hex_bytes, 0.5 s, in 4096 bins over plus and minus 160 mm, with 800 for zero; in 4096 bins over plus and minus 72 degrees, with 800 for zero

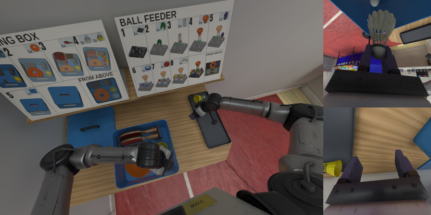R 222 729 273, -31 95 -2, -69 -24 -68, 74. L 29 583 -17, 42 90 -15, 44 -6 89, 25. Base. Head -21 67. Camera 1655, 0 92 40, 100 0 0

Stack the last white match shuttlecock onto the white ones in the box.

71E44D8D1A1F8CB3783727C376A846868810857C55800800800800800
